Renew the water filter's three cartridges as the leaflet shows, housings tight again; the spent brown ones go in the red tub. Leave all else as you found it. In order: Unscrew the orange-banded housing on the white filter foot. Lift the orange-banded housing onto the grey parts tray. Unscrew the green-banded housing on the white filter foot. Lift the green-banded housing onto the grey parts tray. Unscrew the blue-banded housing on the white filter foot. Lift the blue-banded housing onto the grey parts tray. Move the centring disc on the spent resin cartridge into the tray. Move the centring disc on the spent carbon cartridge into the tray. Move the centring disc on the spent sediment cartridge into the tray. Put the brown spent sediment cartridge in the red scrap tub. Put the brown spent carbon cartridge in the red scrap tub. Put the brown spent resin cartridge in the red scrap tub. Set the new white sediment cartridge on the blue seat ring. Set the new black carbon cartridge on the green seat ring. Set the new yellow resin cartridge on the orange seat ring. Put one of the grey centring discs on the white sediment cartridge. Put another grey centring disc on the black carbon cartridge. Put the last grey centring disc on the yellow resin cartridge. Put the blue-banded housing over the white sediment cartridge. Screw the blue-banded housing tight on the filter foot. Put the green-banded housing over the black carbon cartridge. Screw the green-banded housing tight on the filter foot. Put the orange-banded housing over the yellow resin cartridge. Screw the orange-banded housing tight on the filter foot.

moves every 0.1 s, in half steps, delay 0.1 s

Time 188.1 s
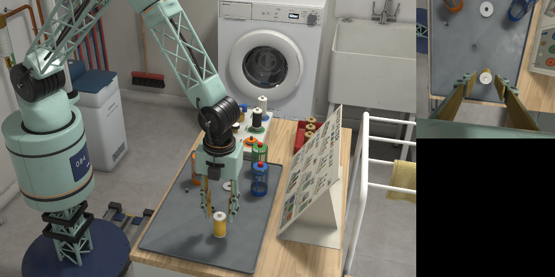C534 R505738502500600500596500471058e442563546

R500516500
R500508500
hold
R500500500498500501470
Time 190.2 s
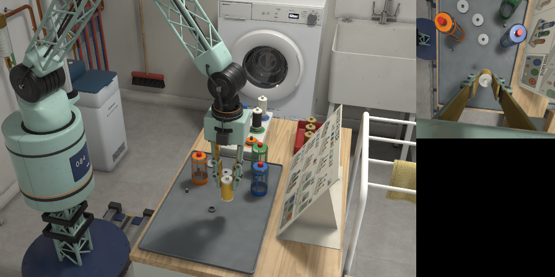C534 R512723526500600498596499471036e440553563

R532470603
R532470603
R532470603
R532468603
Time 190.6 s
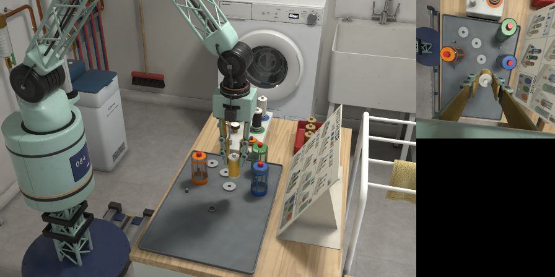C534 R518717548500600498596499471036e440548576

R533468605
R533470605
R534470603
R534472603
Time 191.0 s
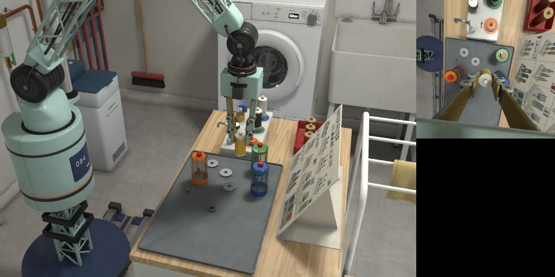C534 R524710569500600498596499471036e440545589

R532484599
R532500597
R530520598
R530534600
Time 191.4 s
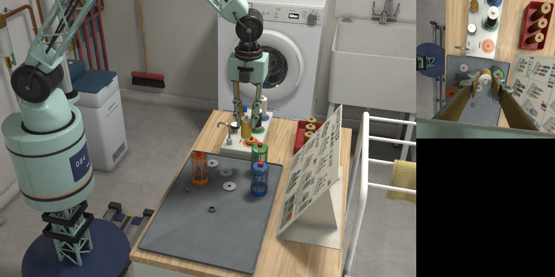C534 R531708590500600499596500471036e442545600

R532544597
R529548590
R522550571
R514548548
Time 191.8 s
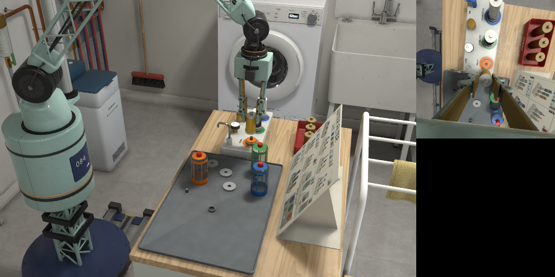C534 R536717609499600499596501471036e450550610

R510538526
R503526509
R500514500
hold
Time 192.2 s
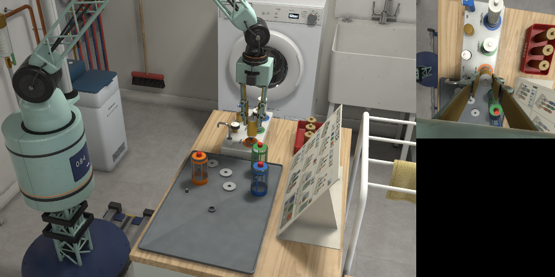C534 R538724614500600500596500471036e455555614

hold
hold
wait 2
R501502502
R501506502
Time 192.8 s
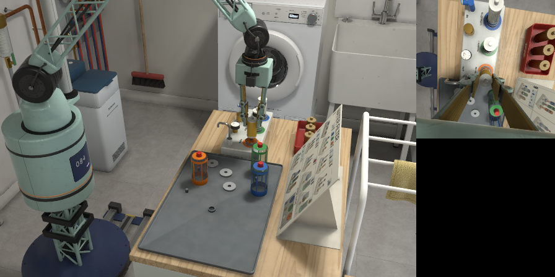C534 R538724614500600500596500471036e455555613

R500510500
R500510500
R500510500
R500510500
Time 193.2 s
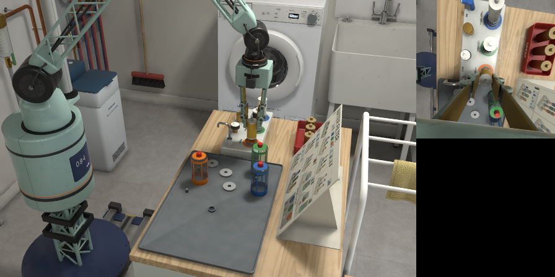C534 R538726614500600500596500471036e456556613

R500512500
R500510500
R500510500
hold
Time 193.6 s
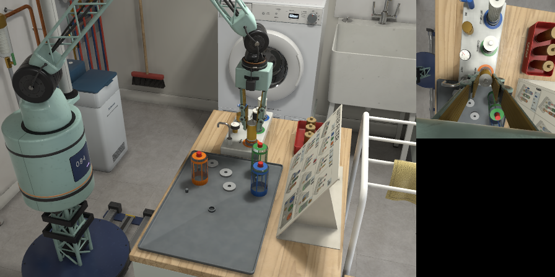C534 R538728614500600500596500471036e457557613

hold
hold
hold
R500500500500500500522
hold
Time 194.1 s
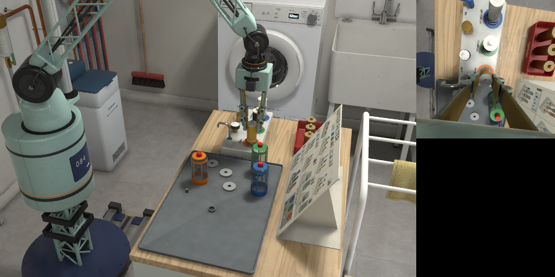C534 R538729614500600500596500471036e457557613

hold
hold
hold
hold
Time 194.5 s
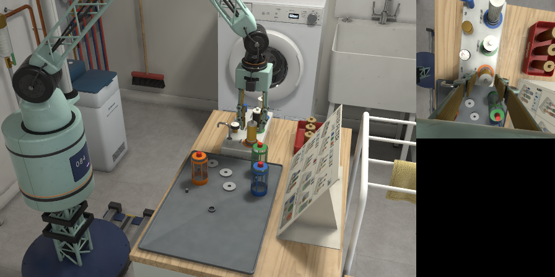C534 R538729614500600500596500471058e457557613

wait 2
R500492500
R500480500
R500456500500498500500
R499432498
R491422488500496500500
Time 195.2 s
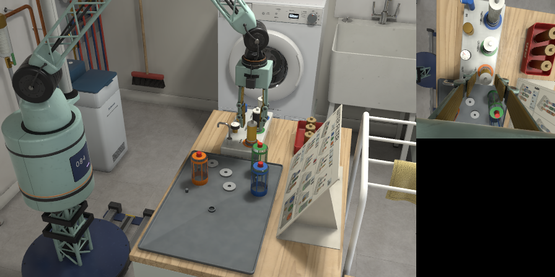C534 R538725614500600500596500471058e455555613

R479436472500494500500
R464466449501492502504
R448498428501492502500
R439526416499492503500
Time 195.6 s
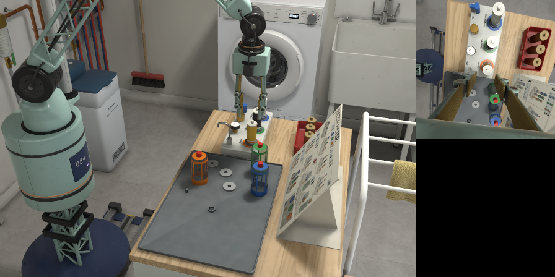C534 R534712609501600500597499475058e446547610

R439548416499492503500
R443560421499492503500
R447570426498492501500
R450580435498492501500
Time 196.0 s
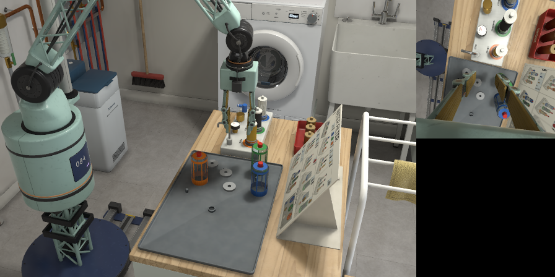C534 R522720592501600501598500481062e444547600

R458588445496492501500
R470584458496492501500
R479574472
R487558483498498501500
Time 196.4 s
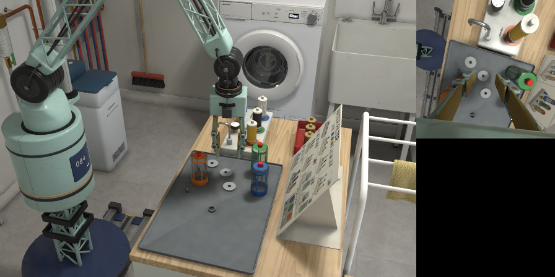C534 R514737580500600501599500487062e451553592

R495540491
R497520497
R499508498
hold
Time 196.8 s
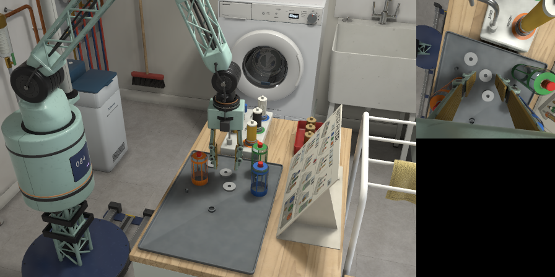C534 R512746578500600501599500488062e456558589

R500500500
hold
R500504500
R500512500
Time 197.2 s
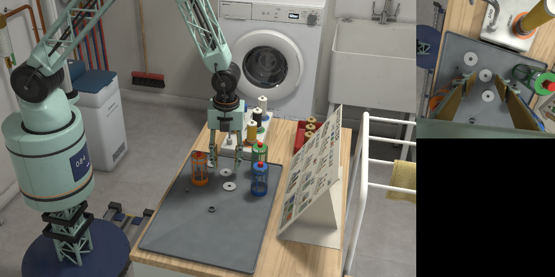C534 R512746577500600500599500488062e456558589

R500522500
R500528500
R500526500
R500520500
